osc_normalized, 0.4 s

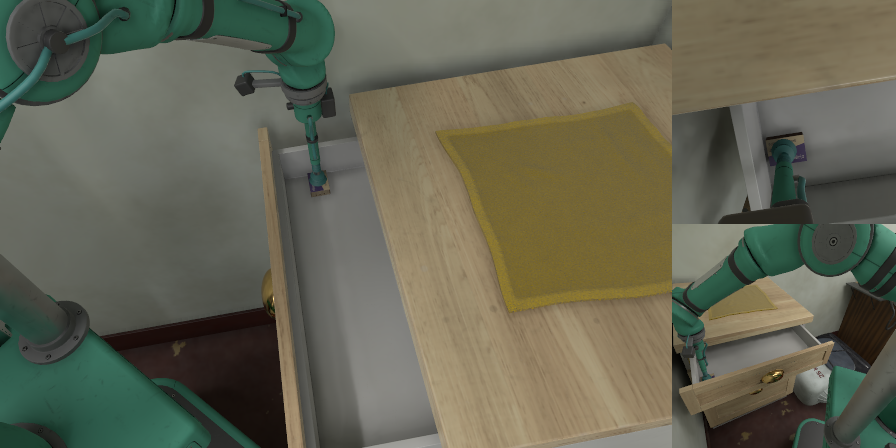R 16 635 737, 0 0 -100, 71 -70 0, 40. Camera 442 183 1424, -40 45 -80, 81 58 -7

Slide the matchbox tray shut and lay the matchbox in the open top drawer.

[-0.004, -0.042, 0.257, 0.015, -0.007, 0.002, -1.00]
